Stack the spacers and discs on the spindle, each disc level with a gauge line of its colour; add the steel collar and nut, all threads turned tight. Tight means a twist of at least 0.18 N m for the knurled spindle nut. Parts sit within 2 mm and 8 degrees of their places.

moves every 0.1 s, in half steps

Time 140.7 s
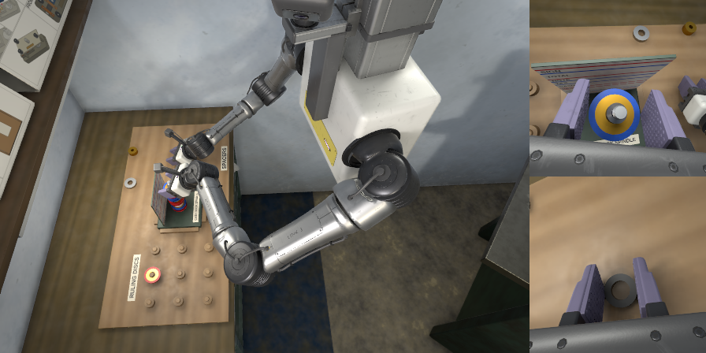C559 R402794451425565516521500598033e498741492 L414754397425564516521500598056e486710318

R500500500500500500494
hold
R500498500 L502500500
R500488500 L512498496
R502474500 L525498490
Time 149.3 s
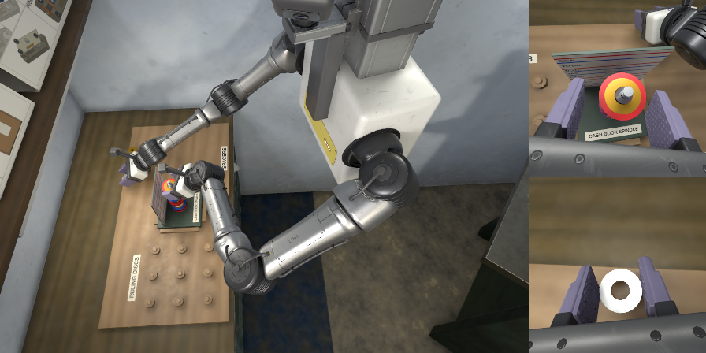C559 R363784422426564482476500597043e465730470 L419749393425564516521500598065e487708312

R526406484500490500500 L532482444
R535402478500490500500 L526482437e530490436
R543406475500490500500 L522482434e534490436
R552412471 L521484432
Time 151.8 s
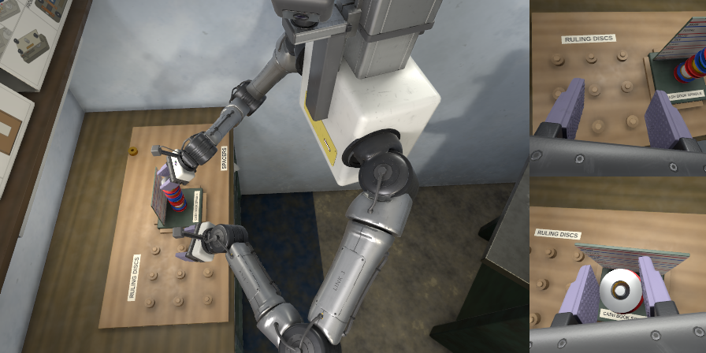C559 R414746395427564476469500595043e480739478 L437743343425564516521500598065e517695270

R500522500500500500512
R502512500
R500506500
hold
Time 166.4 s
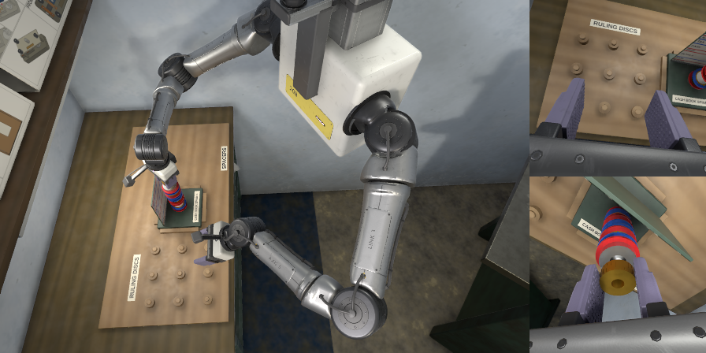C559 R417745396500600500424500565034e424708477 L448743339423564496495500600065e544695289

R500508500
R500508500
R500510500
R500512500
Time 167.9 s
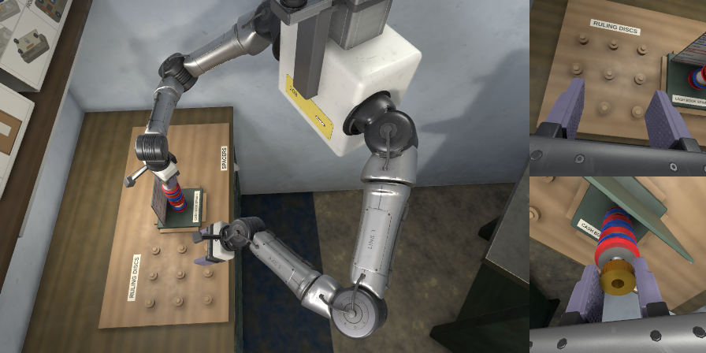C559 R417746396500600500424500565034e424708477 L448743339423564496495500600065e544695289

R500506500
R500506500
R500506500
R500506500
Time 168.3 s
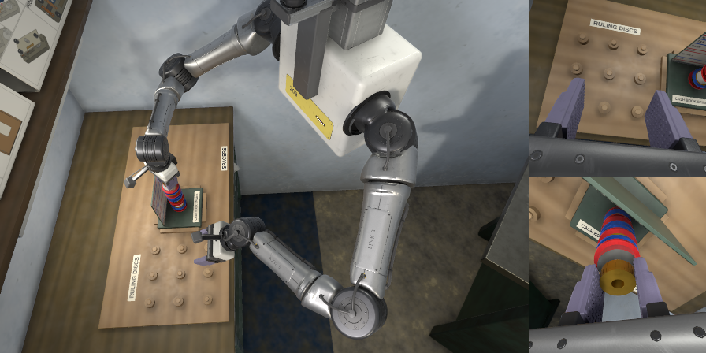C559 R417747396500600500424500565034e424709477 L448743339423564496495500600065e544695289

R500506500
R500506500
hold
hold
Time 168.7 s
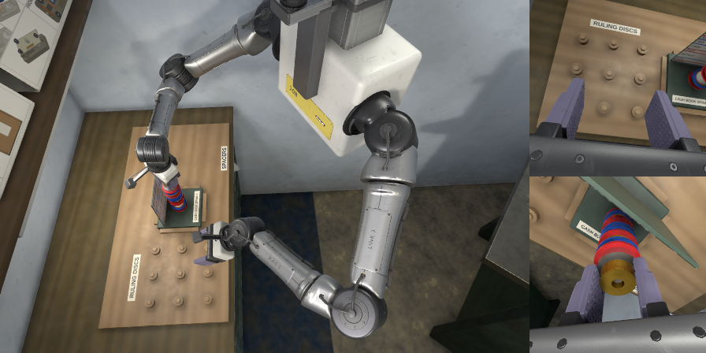C559 R417748396500600500424500565034e424709477 L448743339423564496495500600065e544695289

R500502500500524500500
R500502500500550500500
R500502500500576500500
R500502500500596500500
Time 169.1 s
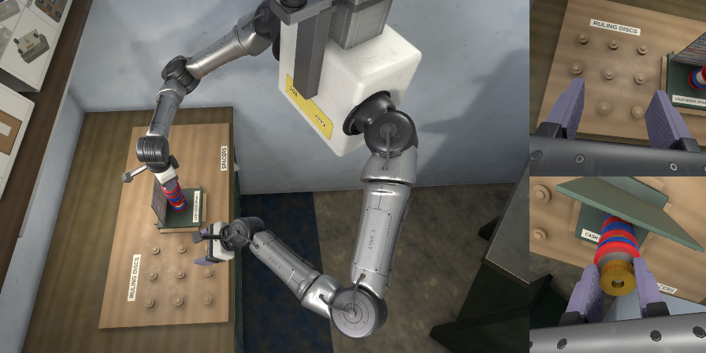C559 R417748396500600500449500586034e426712477 L448743339423564496495500600065e544695289

R500502500500604500500
R500502500500606500500e514518496
R500502500500606500500e508510499
R500502500500606500500e502502500
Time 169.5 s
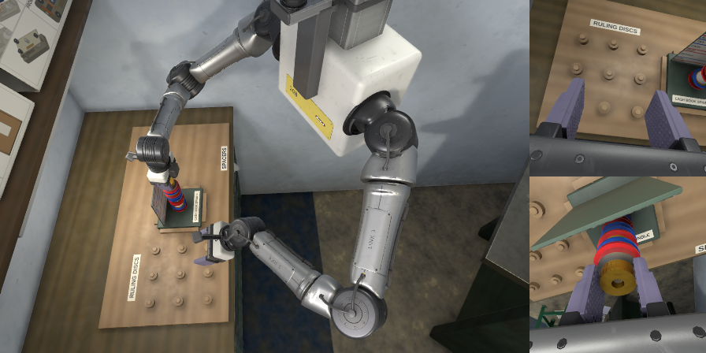C559 R417748396500600500523500597034e429716476 L448743339423564496495500600065e544695289

R502502498500606500500e498498500
R500502498498606500500e502502500
R500502498498606500500e500500500
R500502498500606500500e504504499
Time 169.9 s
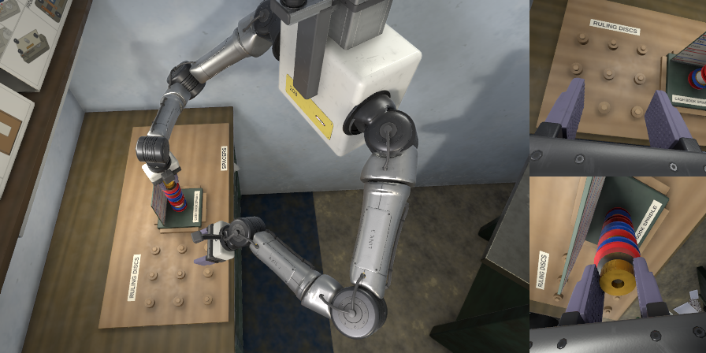C559 R417748396500600500579500561034e429715476 L448743339423564496495500600065e544695289

R500502498498606500500e502502500
R500502498498606500500e502504500
R500502498500606500500e500502500
R500502498500606500500e498498500
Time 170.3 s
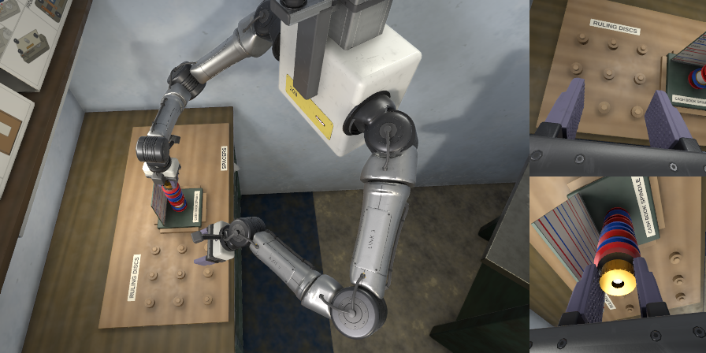C559 R417748397500600500597500477034e429716476 L448743339423564496495500600065e544695289

R500502498498604500500e502500500
R498502498500606500500e500498500
R498502498500606500500e500500498
R498502498500606502500e500500500
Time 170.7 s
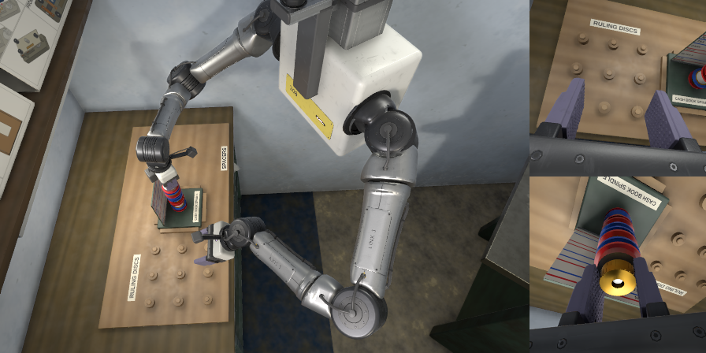C559 R418748396500600500562500421034e429716476 L448743339423564496495500600065e544695289

R498502498500606502500e504506497
R498502498500606500500e502504500
R498502498500606502500e500500500
R498502498500606502500e502502500
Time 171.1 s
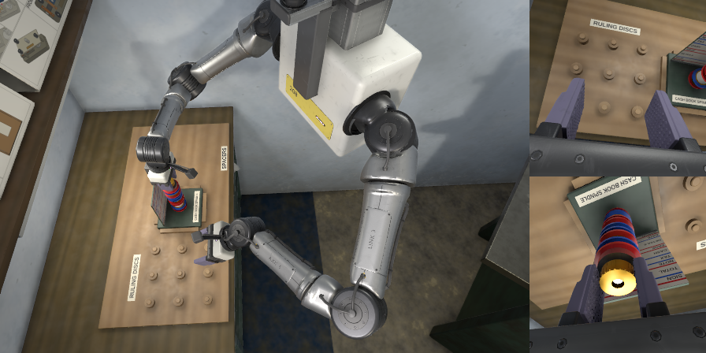C559 R418748396500600500479500402034e430716476 L448743339423564496495500600065e544695289

R498502498500606500500e498498500
R498502500500606500500
R498502500500606500500e517520493
R498502500500604500510
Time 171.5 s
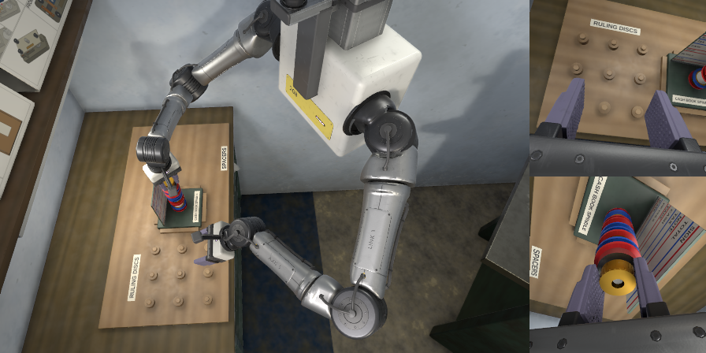C559 R418748396500600500422500437034e431718475 L448743339423564496495500600065e544695289

R498502500500586500509
R498502500500564500500
R498502500500536500500
R500502500500508500500
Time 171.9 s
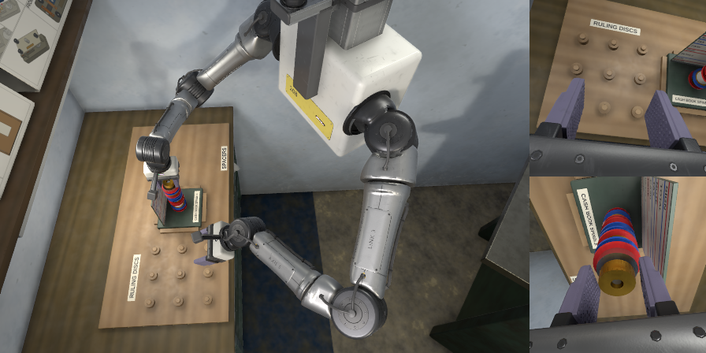C559 R417748396500600500401500490044e435723473 L448743339423564496495500600065e544695289

R500500500500478500500
R500500500500452500500
R500500500500424500500e474472512
R500500500500404500500
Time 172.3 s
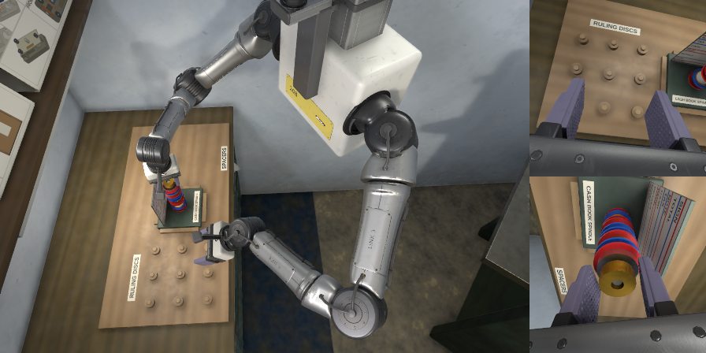C559 R417749396500600500409500460043e433720475 L448743339423564496495500600065e544695289

R498498500500396500500
R500498500500394500500
R500500500500394500500
R500500500500396500500
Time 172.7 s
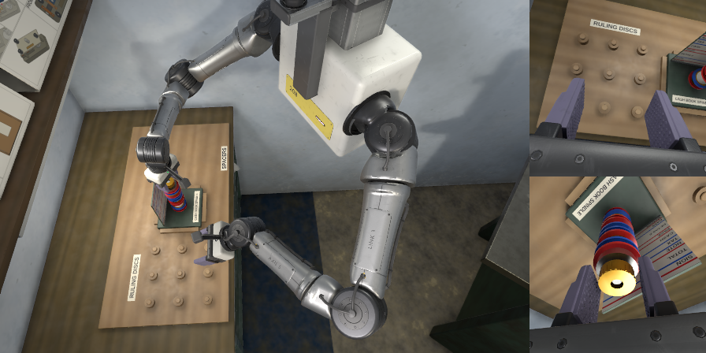C559 R417749396500600500463500407043e427713477 L448743339423564496495500600065e544695289

R500500500500396500500e477466506
R500500500500394500500
R500500500500394500500
R500500500500394500500
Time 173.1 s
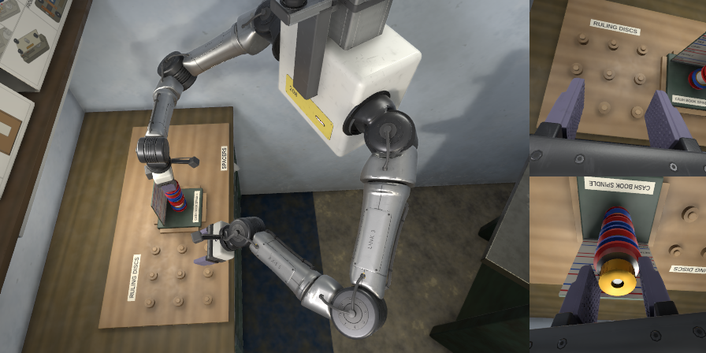C559 R417749396500600500530500405043e423707478 L448743339423564496495500600065e544695289

R500500500500394500500
R500500500502394500500
R500500500500394500500
R500498500500394500500
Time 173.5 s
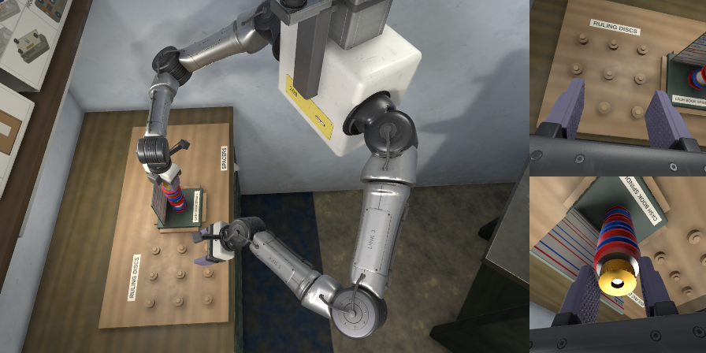C559 R417749396500600500593500463043e420702478 L448743339423564496495500600065e544695289

R500500500500394500500e486470500
R500500500500394500500
R498500500500396500500
R500500500500396500500
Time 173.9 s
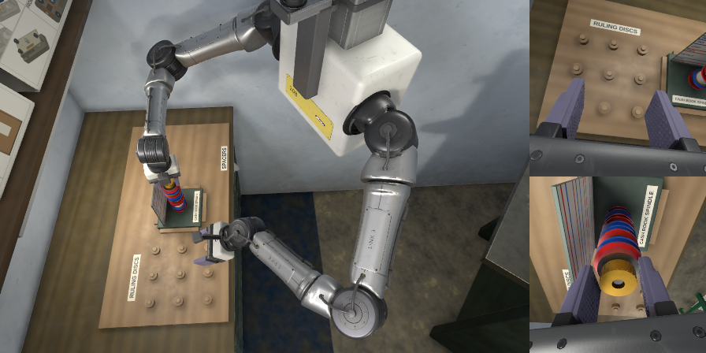C559 R417749396500600499592500539043e417696478 L448743339423564496495500600065e544695289

R500500500500394500500
R500500500500394500500
R500500500500394500500
R500500500500394502500
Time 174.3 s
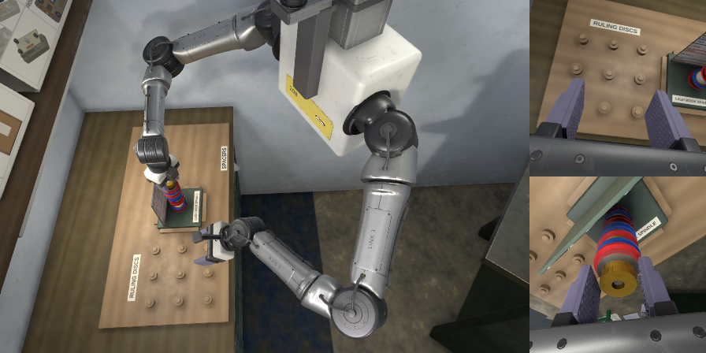C559 R417749396500600500538500592043e416692478 L448743339423564496495500600065e544695289

R500498500500394502500
R500498500500398500486e491476495
R500500500500414500500
R500500500500436500500
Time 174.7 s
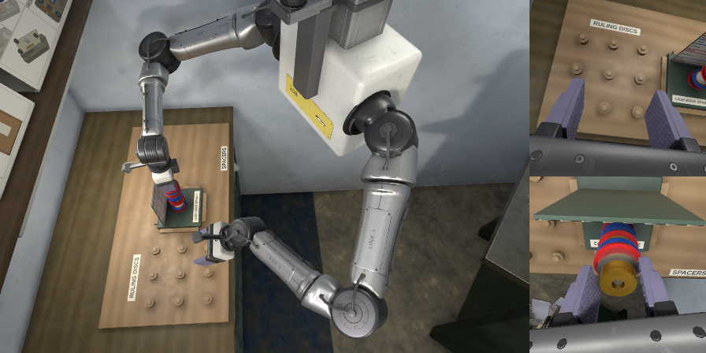C559 R417748396500600500467500594043e414688477 L448743339423564496495500600065e544695289

R502500500500464500500
R500500500
hold
hold
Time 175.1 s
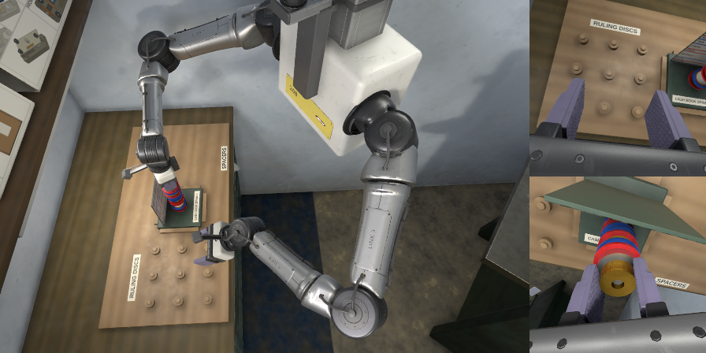C559 R417749396500600500452500588033e414687477 L448743339423564496495500600065e544695289

R500500500500526500493
R500500500500554500504
R500500500500582500500
R500500500500600500500
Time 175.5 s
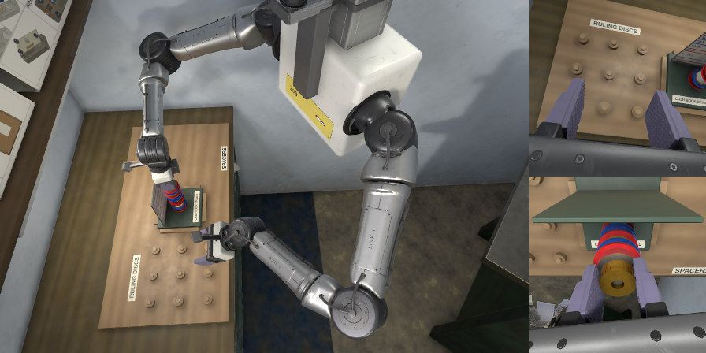C559 R417749396500600500486500599033e415689477 L448743339423564496495500600065e544695289

R500500500500610500500
R500500500500612500500e506516501
R500500498500612500500
R500500498500612500500
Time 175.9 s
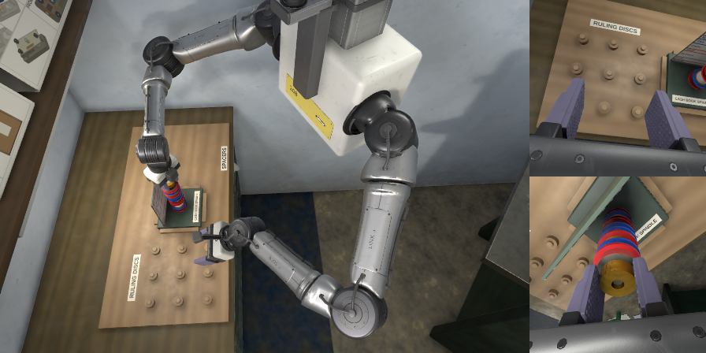C559 R417749396500600500563500578033e416693477 L448743339423564496495500600065e544695289

R500500498500612500500
R500500498498612500500
R500500498498610500500
R500500498498610500500e508520501
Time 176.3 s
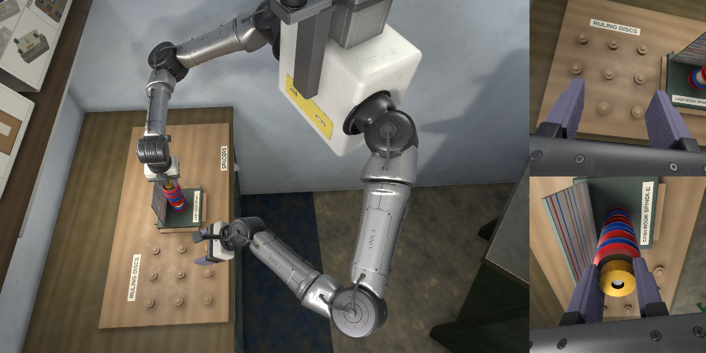C559 R417749396500600500599500516033e419699478 L448743339423564496495500600065e544695289

R500500498498612500500
R500500498498612500500
R500500498498612500500
R498500498498612500500
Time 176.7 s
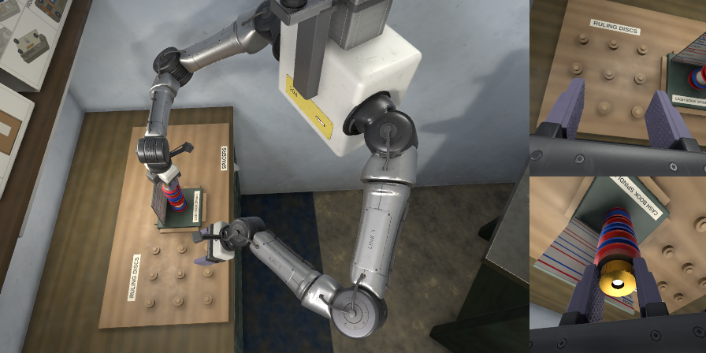C559 R417749396500600500573500431033e421704478 L448743339423564496495500600065e544695289

R498500498498612500500
R498500498498612500500e516524497
R498500498500612502500
R498500498500612502500
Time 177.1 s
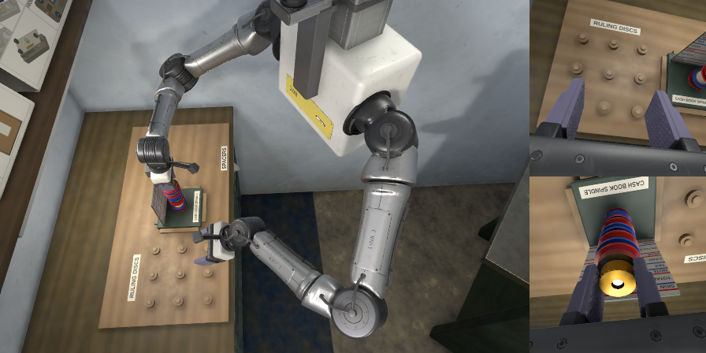C559 R418749396501600500499500400033e425710477 L448743339424564496495500600065e544695289

R498500498500612502500
R498500498500612502500
R498500500500612502500e523530492
R498500500500610502510
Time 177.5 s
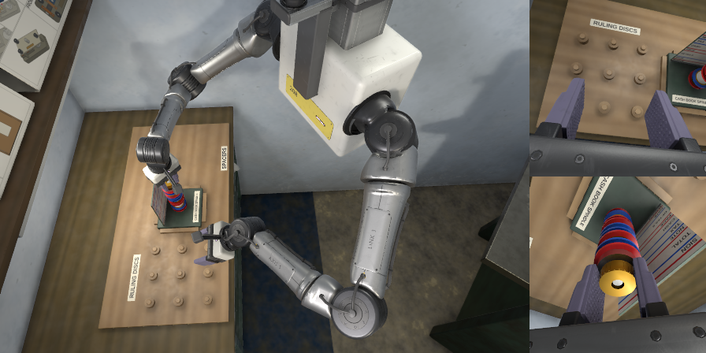C559 R417749396500600500425500434033e430717476 L448743339424564496495500600065e544695289

R498500500500590502500
R498500500500568500500
R498500500500538500500
R500500500500510502500
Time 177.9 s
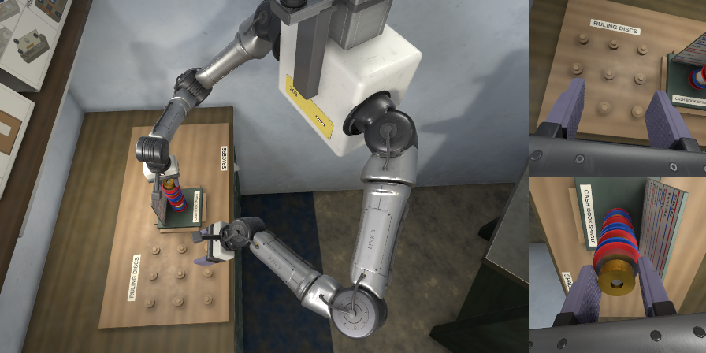C559 R417749396501600499402500479043e434722474 L448743339423564496495500600065e544695289

R502502500500476502500
R502500500500448500500e481478507
R498500500500422500500
R498498500500402500500
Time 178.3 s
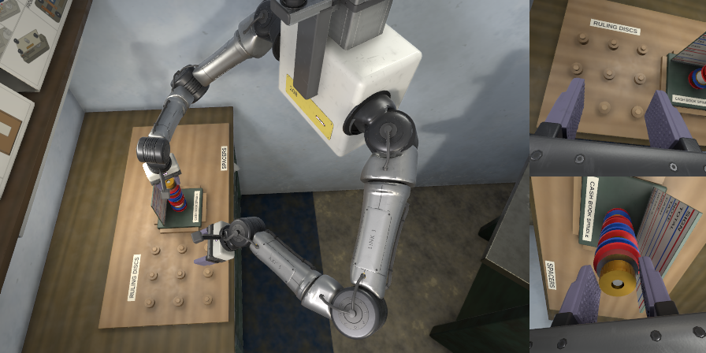C559 R417749396500600500415500448043e431718475 L448743339423564496495500600065e544695289

R500500500500392500500
R500500500500390500500
R500500500500390500500
R500498500500390500500e477466506
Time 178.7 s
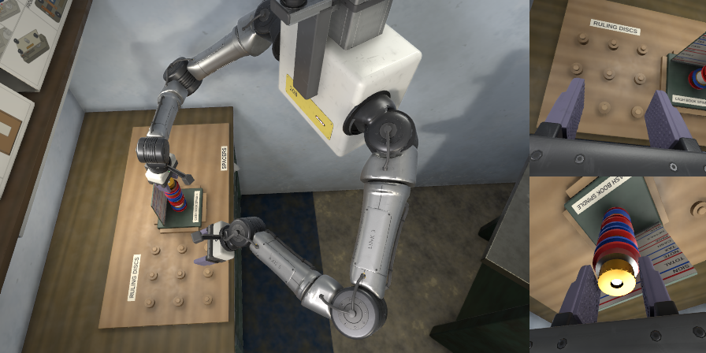C559 R417749396500600500479500402043e426712477 L448743339423564496495500600065e544695289

R500498500500390500500
R500500500500390500500
R502500500502390500500
R500500500500392500500
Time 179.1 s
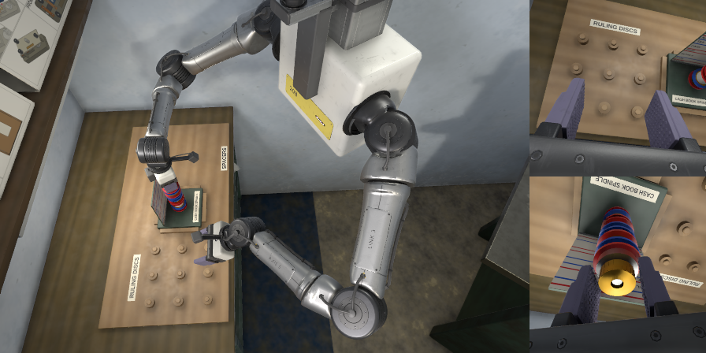C559 R417749396500600500548500412043e422705478 L448743339423564496495500600065e544695289

R498500500500390500500
R498500500500390500500e484470499
R500498500500392500500
R500498500500390500500
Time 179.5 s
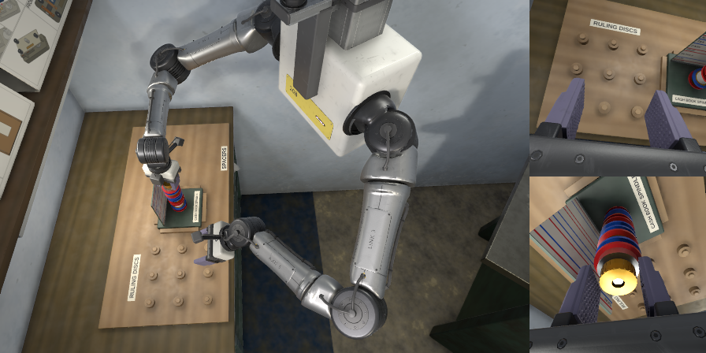C559 R417749396500600500597500474043e419700478 L448743339423564496495500600065e544695289

R502500500500390500500
R500500500500390500500
R500500500500390500500
R500500500500390500500e488472498
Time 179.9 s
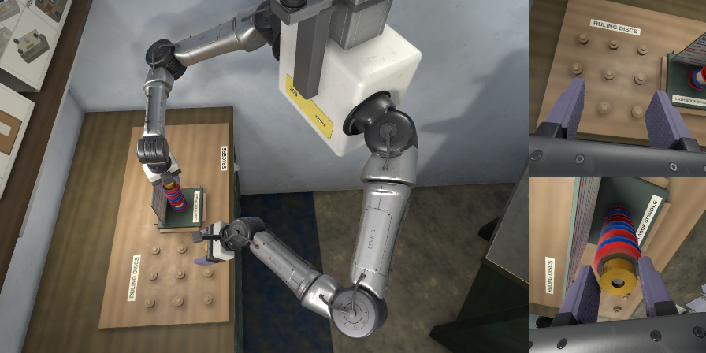C559 R417749396500600500585500553043e417695478 L448743339423564496495500600065e544695289

R500500500500392500500
R498498500500392502500
R500500500500390500500
R500498500500394500485
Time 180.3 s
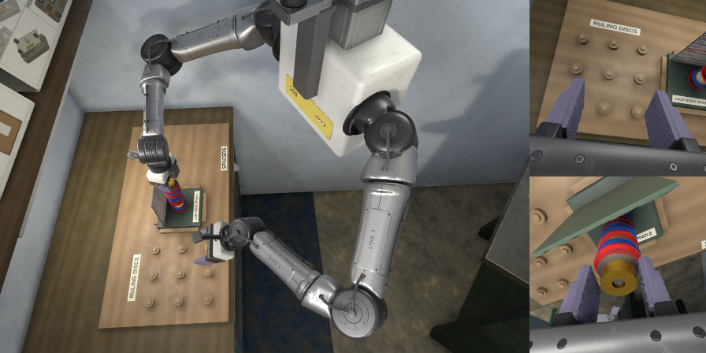C559 R417749396500600500521500598043e415690477 L448743339423564496495500600065e544695289

R500500500500410500500
R500500500500432500500
R500500500500462500500
hold
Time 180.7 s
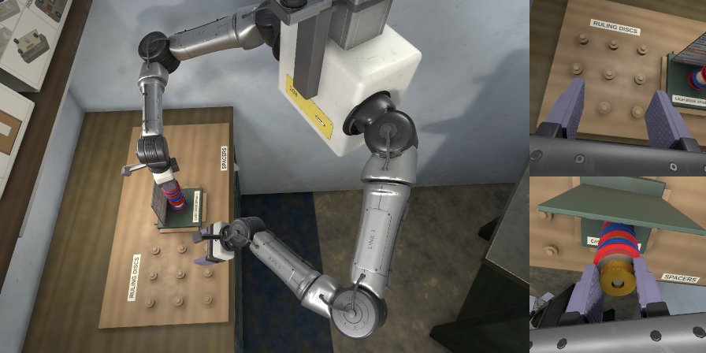C559 R417749396500600500463500593034e414688477 L448743339423564496495500600065e544695289

hold
R500500500500524500500
R500500500500552500493
R500500500500580500500
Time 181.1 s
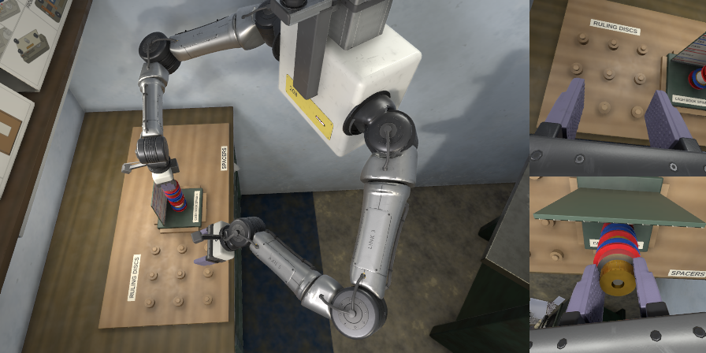C559 R417749396500600500478500598033e414689477 L448743339423564496495500600065e544695289

R500500500500600500504e504512501
R500500500500608500500
R500500500500610500500
R500500498500610500500
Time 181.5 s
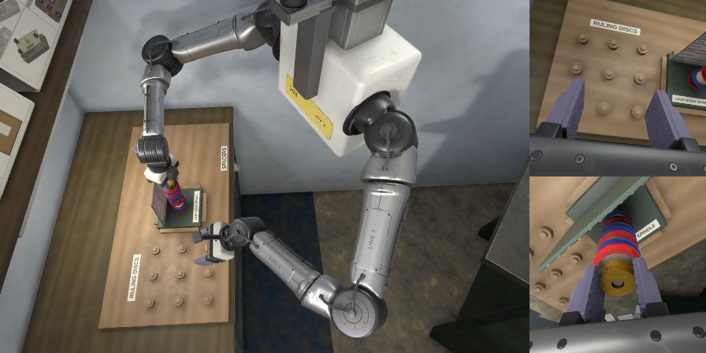C559 R417749396500600500543500590033e416692478 L448743339423564496495500600065e544695289

R500500498500610500500
R500500498500608500500
R500500498500610500500
R500500498500610500500
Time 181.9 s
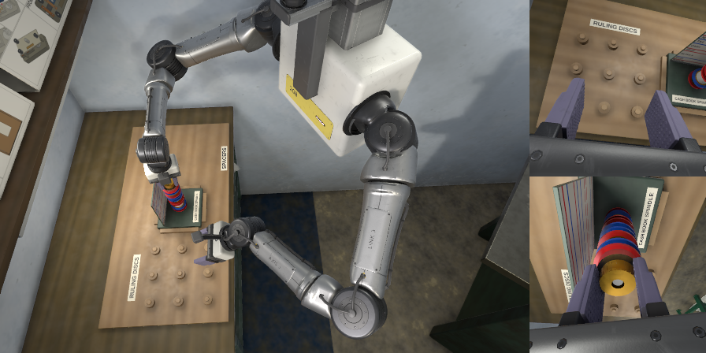C559 R417749396500600500598500522033e418698478 L448743339423564496495500600065e544695289

R500500498500610500500e510518500
R500500498500610500500
R500500498500610500500
R498500498498610500500
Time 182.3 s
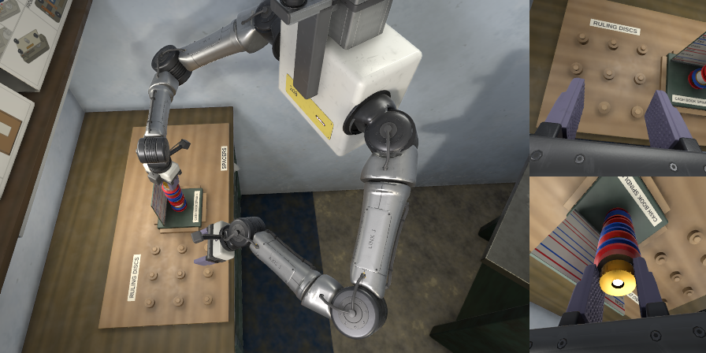C559 R418749396500600500588500453033e420702478 L448743339423564496495500600065e544695289

R498500498498610500500
R498500498500610500500
R498500498500608500500e514524498
R498500498498608500500
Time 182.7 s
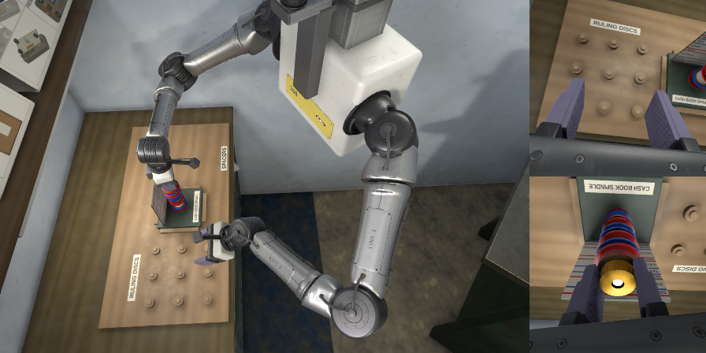C559 R418749396500600500517500401033e424708478 L448743339424564496495500600065e544695289

R498500498498610500500
R498500498500610500500
R498500498500610500500
R498500500498610502500e521528495
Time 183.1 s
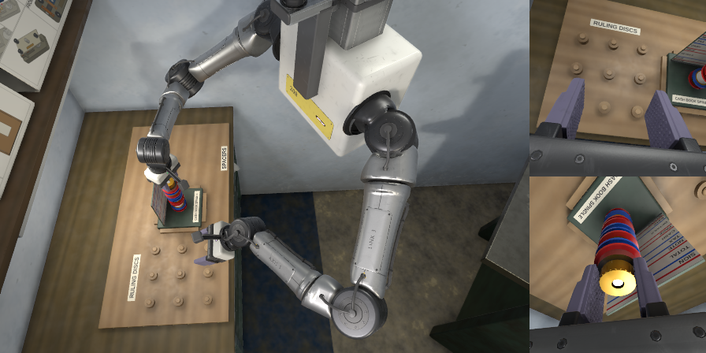C559 R418749396500600500440500420033e429715476 L448743339424564496495500600065e544695289

R498500500500606502510
R498500500500590500500
R498500500498568500500
R498500500500538502500
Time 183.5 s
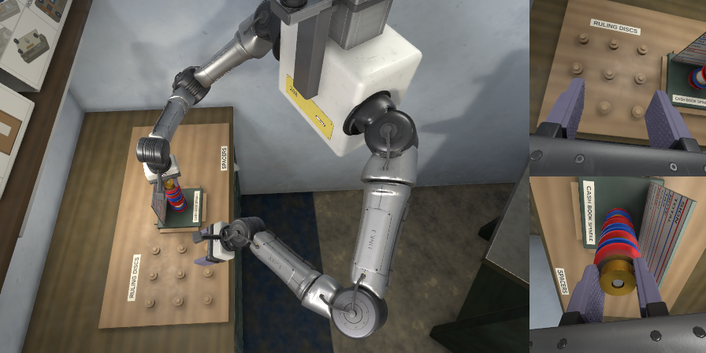C559 R417749396500600500404500473037e433720474 L448743339424564496495500600065e544695289

R500500500500508500500
R500500500500476500500
R500500500500448500500
R500500500500420500500e475470510
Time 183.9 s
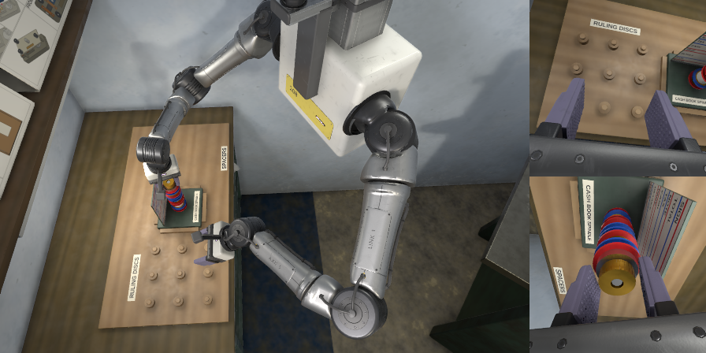C559 R417749396500600500408500461043e432719475 L448743339423564496495500600065e544695289

R500500500500400500500
R500498500500392500500
R500500500500388500500
R500500500500388500500
